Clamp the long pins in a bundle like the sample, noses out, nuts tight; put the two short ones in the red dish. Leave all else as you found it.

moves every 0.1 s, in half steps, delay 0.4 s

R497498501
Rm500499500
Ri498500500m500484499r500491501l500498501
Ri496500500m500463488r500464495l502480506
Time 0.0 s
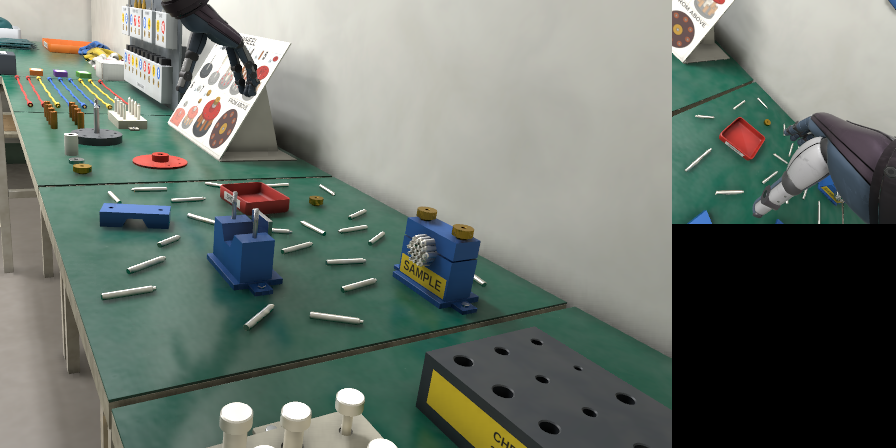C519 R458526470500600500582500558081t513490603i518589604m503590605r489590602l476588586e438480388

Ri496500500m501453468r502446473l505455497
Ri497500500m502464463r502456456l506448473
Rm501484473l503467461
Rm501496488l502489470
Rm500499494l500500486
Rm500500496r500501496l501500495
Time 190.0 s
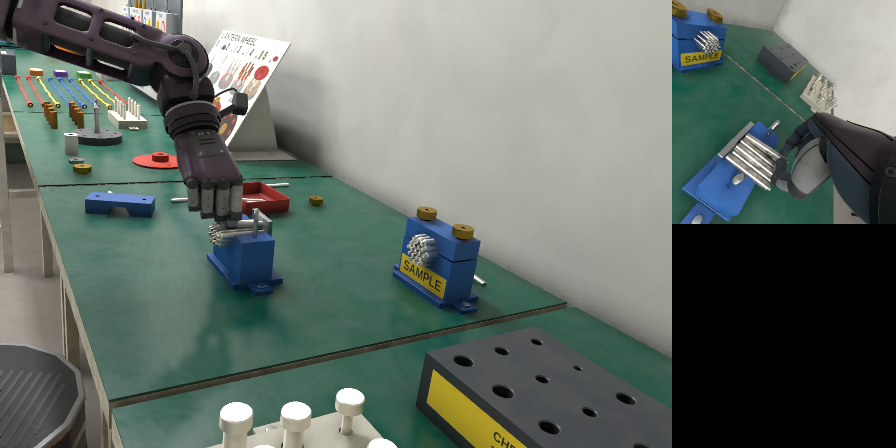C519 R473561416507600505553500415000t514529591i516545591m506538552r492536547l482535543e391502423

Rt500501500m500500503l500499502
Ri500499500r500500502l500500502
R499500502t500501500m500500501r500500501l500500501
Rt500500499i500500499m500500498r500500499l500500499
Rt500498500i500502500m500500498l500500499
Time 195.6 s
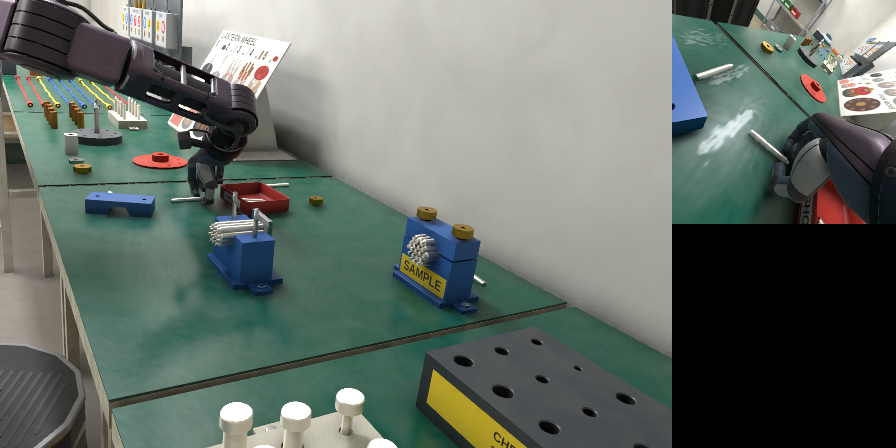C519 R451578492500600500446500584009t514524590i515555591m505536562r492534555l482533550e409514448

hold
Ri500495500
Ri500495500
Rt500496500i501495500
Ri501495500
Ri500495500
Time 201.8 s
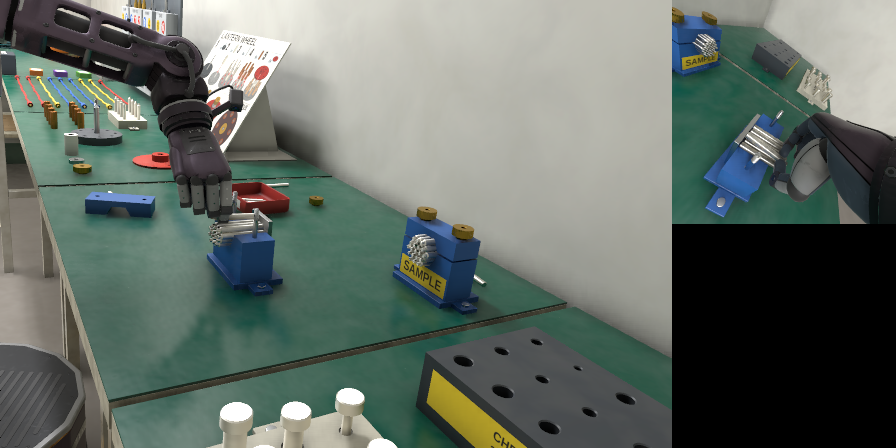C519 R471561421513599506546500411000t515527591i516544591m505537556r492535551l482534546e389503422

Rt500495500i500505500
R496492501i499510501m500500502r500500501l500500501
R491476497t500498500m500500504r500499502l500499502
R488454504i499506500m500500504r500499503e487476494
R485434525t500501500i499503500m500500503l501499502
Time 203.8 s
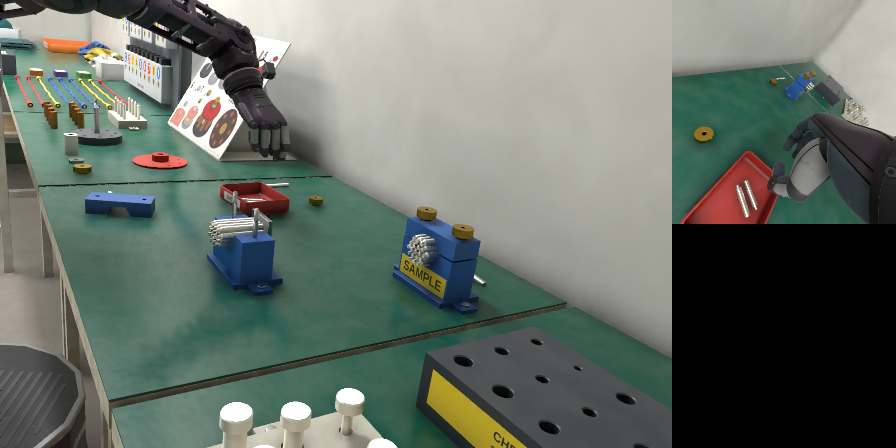C519 R479556490507600506568500427009t515524591i515555592m505537562r492534555l482533550e411493460

R495524540
R497518516
R498512506
hold
R499502502
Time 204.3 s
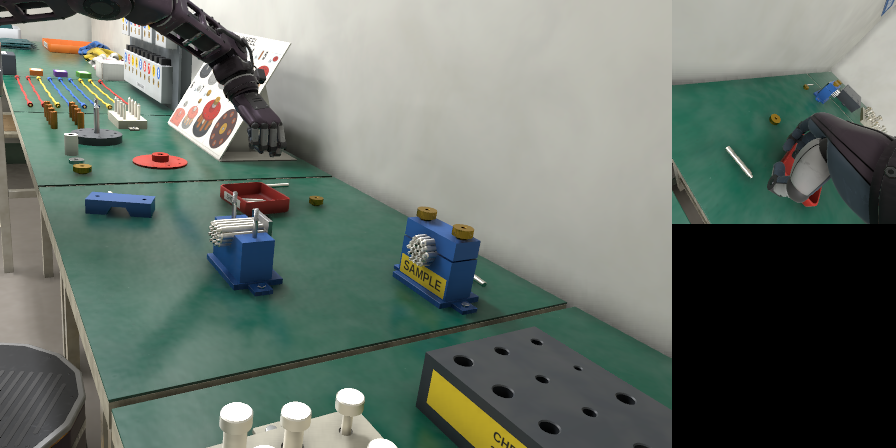C519 R475561519506600507575500434009t515524591i515555592m505537562r492534555l482533550e414495481

hold
hold
R497498501
hold
hold
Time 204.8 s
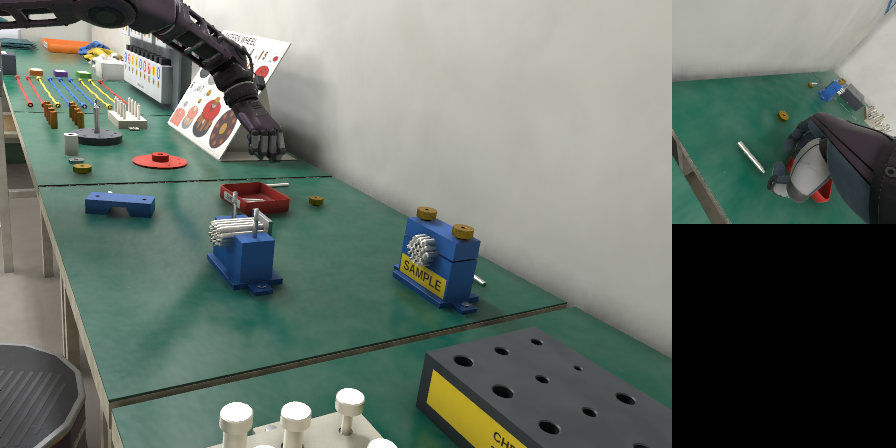C519 R475564521506600507575500434009t515524591i515555592m505537562r492534555l482533550e414497483

hold
hold
hold
R498500499
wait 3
R499518504
R501536504
R500552506
R501554504
R501548504
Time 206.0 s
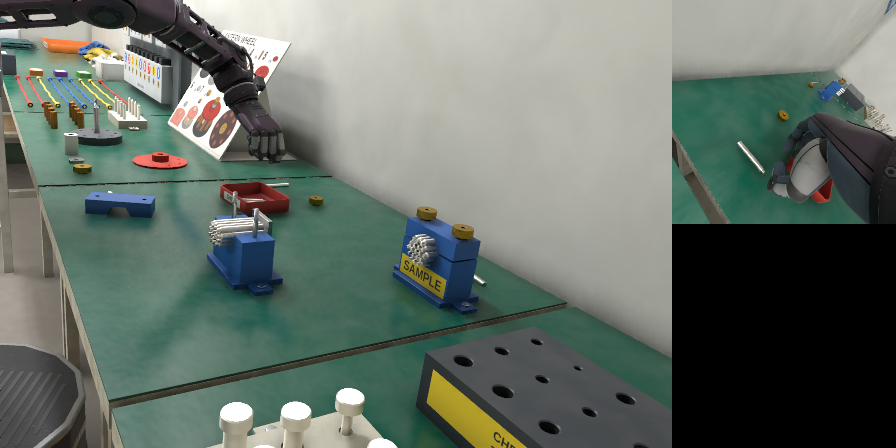C519 R474565521506600507575500434009t515524591i515555592m505537562r492534555l482533550e414497483

R499534504
R499518504
hold
hold
Rt499505500i500495500
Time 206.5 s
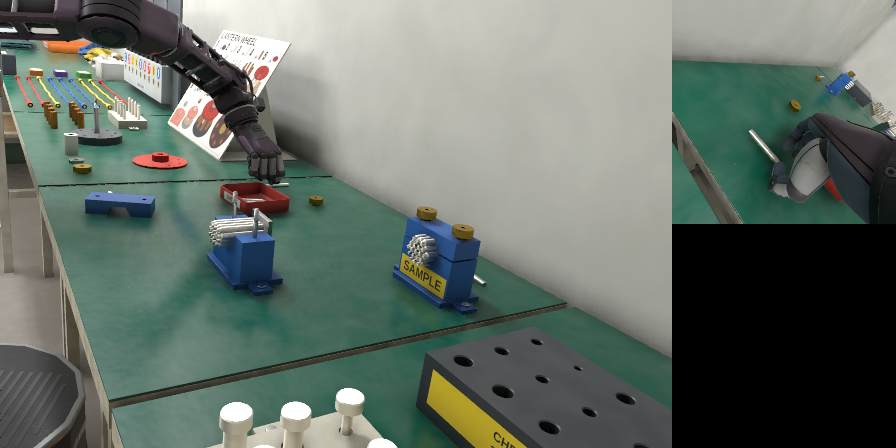C519 R475576521506600507575500434009t515524591i515555592m505537562r492534555l482533550e415505485

Rt500505500
R498500499
Ri500495500
hold
Rt500501500i501495500
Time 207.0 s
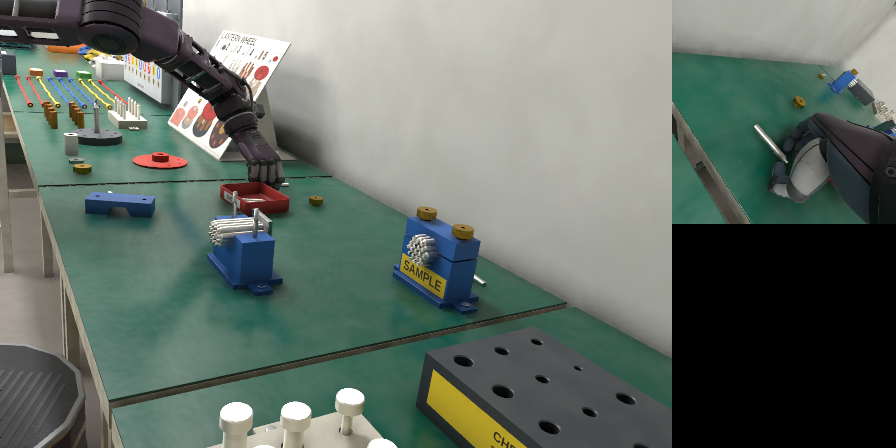C519 R475578522506600507575500434009t515524590i515554591m505537562r492534555l482533550e416507486

Rt500496500i501495500
Ri501497500
Rt501507497i501494497m500500499r500500499
Rt501516492i502489491m500500497r500500497l500500498
R499498502t502521488i503485487l501500498
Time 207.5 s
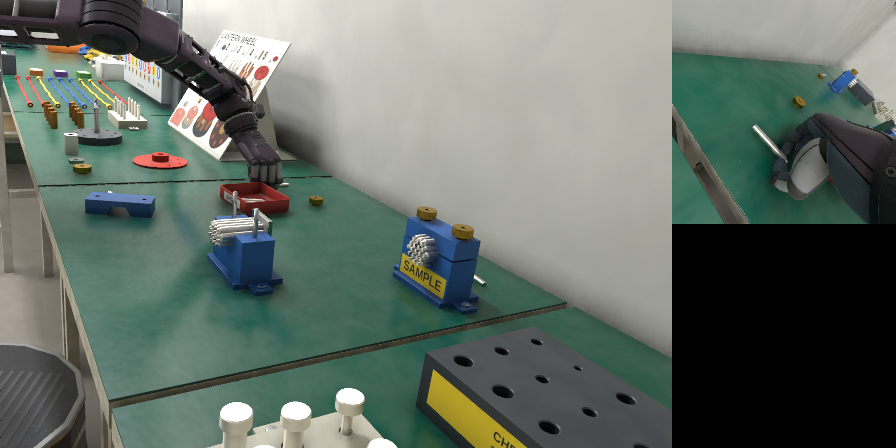C519 R475578522506600507575500434001t515529590i515548592m505537562r492534555l482533550e416507485

R499484502t502516491i503486490m500500497e499488502
R498468499t502511495i502489493m500500497r500500498l501501498e498472499
R496442488t501507498i501493496r500500498
R496426469m500500497r500500498l500500498
R493426432500504500500i502492495r500500498l500500498
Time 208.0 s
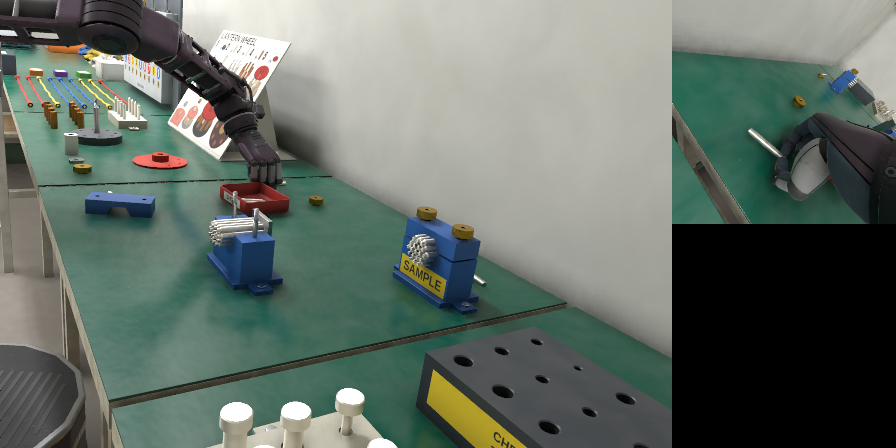C519 R475579522506600507575500434000t515531589i516545590m505537560r492534553l482533548e416507485

R489440395500506500500m500500498r500500498
R486458371500510500500t502509496i502491494m500500498r500500498l500500498e477456393
R487472363500510500500t502511495i502489493r500501498l500501498e471466393
R485478362500512500500t502513493i503487491m500501498e467478398
R485480362500514500500t502514492i503486490e460486400
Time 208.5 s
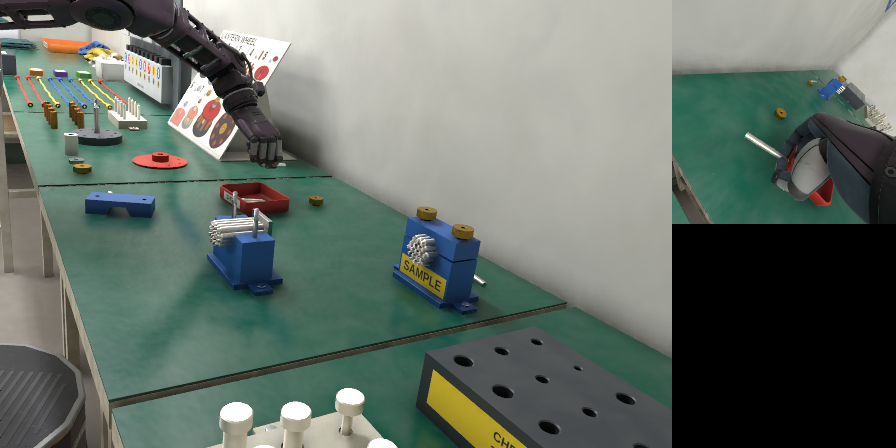C519 R475565515506600507575500433000t514530590i516545591m505537556r492534551l482533546e414497478

R485478362500514500500t503516490i503484487r499501499l500501499e456492405
R487478363501514498500t503518489i504483486e450494409
R486478365501514498500e448498417
R485480362500514500500r500501499e446504423
R485478362500514500500t503515491i504484488e443514424
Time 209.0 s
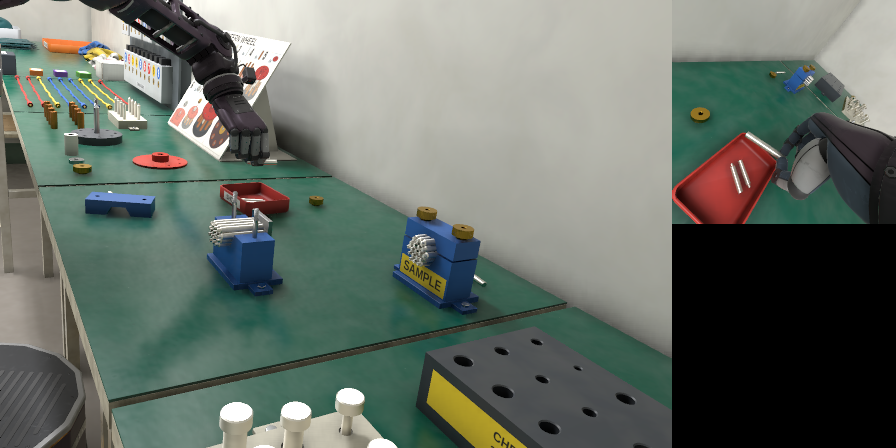C519 R472558481507599507568500427000t514531590i516545591m505538553r492534548l482534543e407489451

R485478364499512497500t503516490i504483487e446526429
R488480367499512497500t503515491i504484488e449528439
R491486377500510500500t502511494i503488491m500500499e455530451
R501504403500506500500t501508496i502491493e478530471
R510522432498504499500
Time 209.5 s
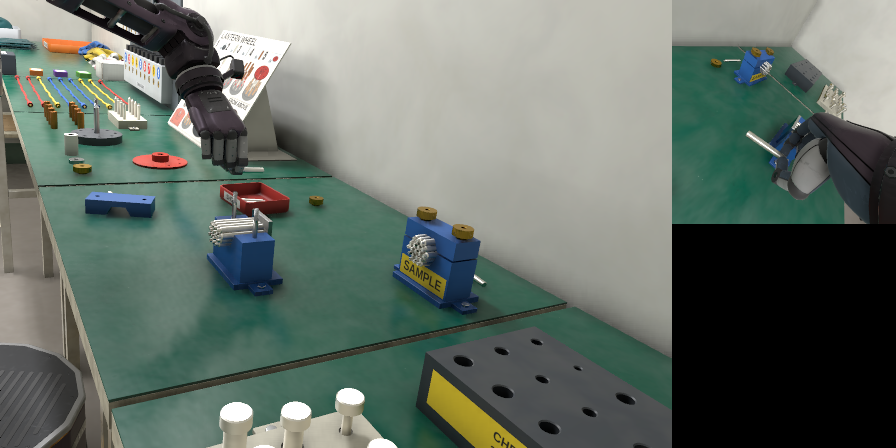C519 R469553446509599507559501419000t514531590i516545591m505538553r491536547l482535542e394489430

R513524467t501507497i502492494
R511520493t502508496i502491493m500500501
R507512504t502507497i502491495e508516503
R504506506e504520499
R501502503t501507497e501514498
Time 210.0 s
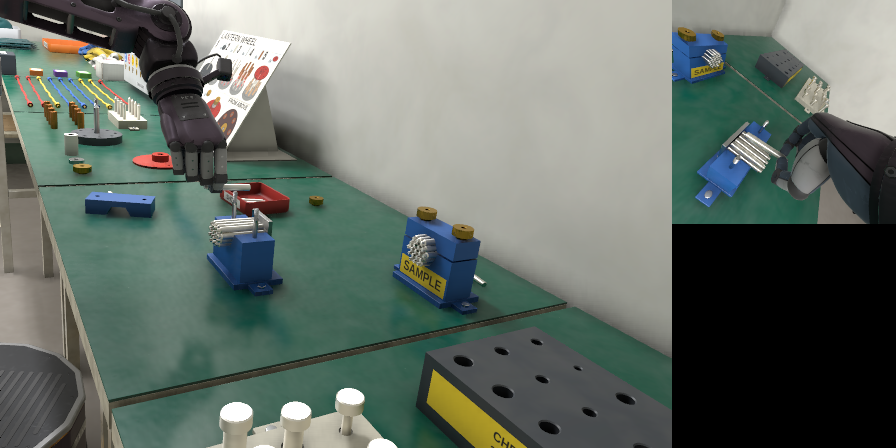C519 R468552418510599507553501415000t514531590i516545591m505538552r491536547l482535542e386496420

Ri502492494e500502500
hold
R499498504
hold
hold
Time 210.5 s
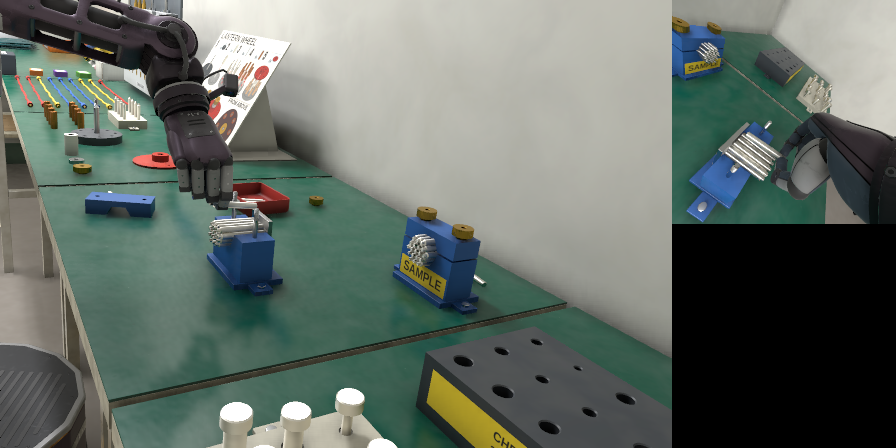C519 R470556417510599506553500415000t515530590i516545592m505538553r491536547l482535542e387500420

hold
R501508504500502500500t500505498i501494496
R503516505t500503499i501496497
R504520506500502500500t500501500i500497498r500500501l500500501
R504518506500502500500i501498499m500500501
R503512505t501501500m500499503r500499502l500499502
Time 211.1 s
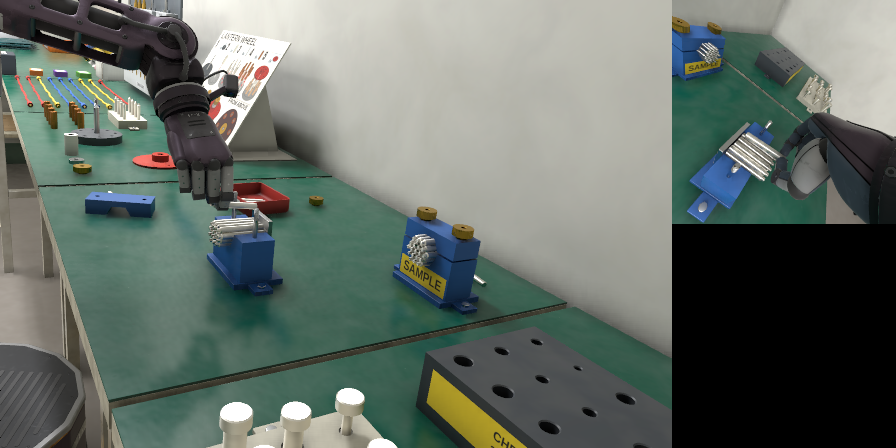C519 R471556417510599506553500415000t515530590i516545591m505538553r491536547l482535542e387500421

R501506504r500499502l501499502
R499502502t500503499i500497498m500499503r500499502l501499502
R499500502r500500502
Rt500502499i500498499l500500501
Rm500500502r500500502l500500501
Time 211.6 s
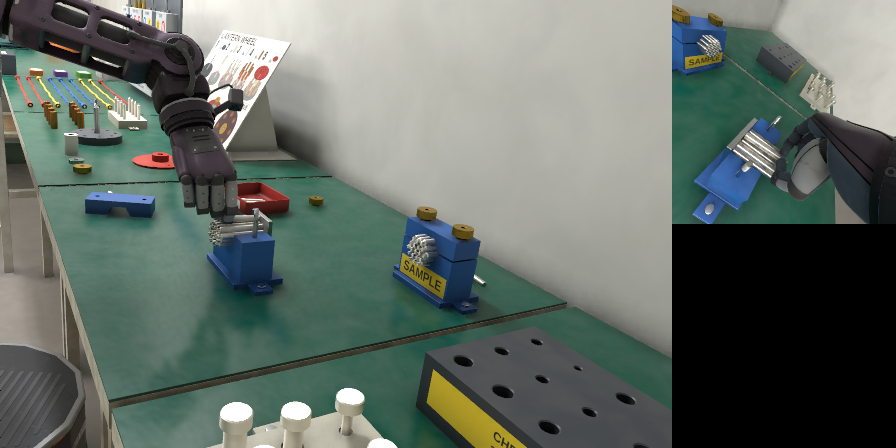C519 R472560418510599506551500414000t515529591i516545592m505537555r492535548l482535544e390501422

Rl500499502
Rm500500502
Rr500500501
Rt500501500i500499500
R499500502t499500500i500499500m500500499r500500499l500501499
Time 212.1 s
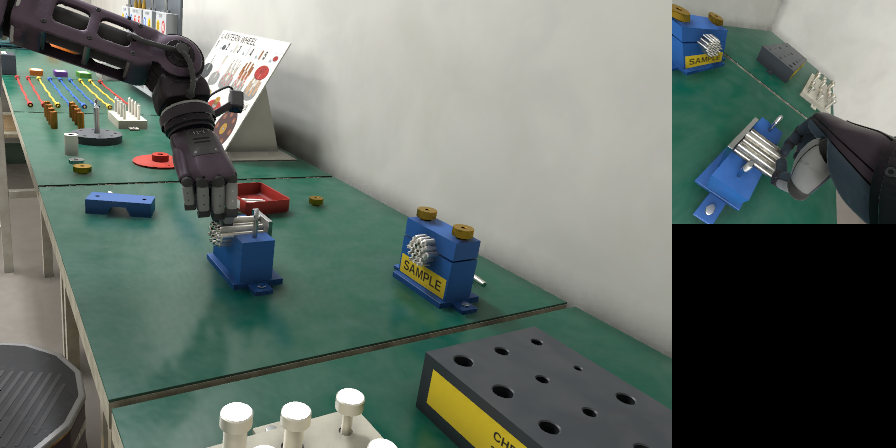C519 R472561418510599506551500414000t514529591i516545592m505536558r492535551l482534546e390502422

Rt500498500i500502500r500500499
Rt500495500i499505500
R496494501t500492500i499510500m500500501r500500501l500500501
R492484499t500495500m500500502r500500502
R489466496t500499500i499505500m500500504
R487448496r500500502l500500501
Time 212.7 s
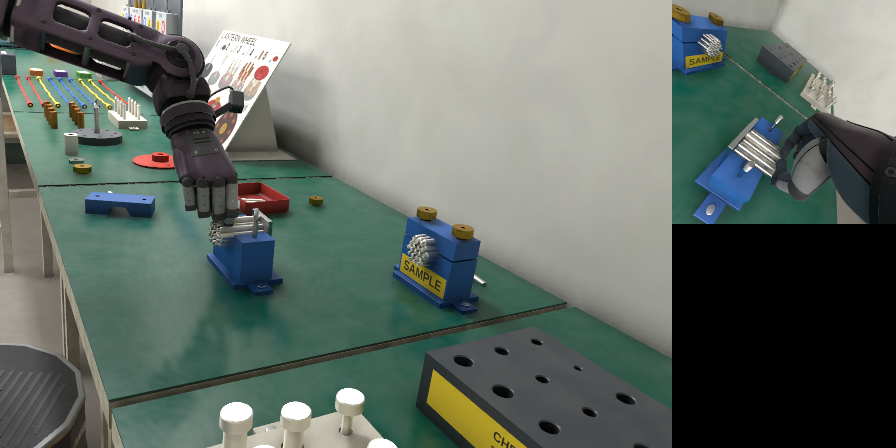C519 R472561418510599506551500414000t514528591i516546592m505536558r492535551l482534546e390502422

R487436496l500500501
R491434497r500500502
R494446500l501500501
R497460501r500499501l501499502
R497478501e499486502
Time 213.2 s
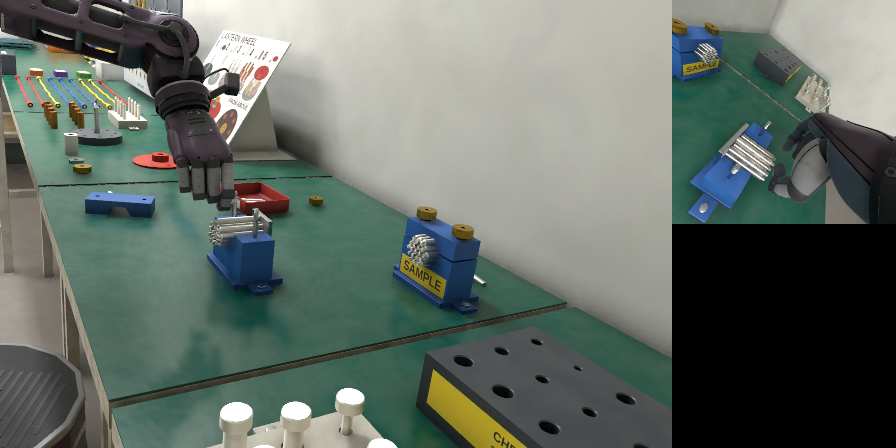C519 R470554417510599506551500414009t514524591i514555592m505536562r492534554l481534548e388500421

R499490502
hold
hold
hold
B500497502
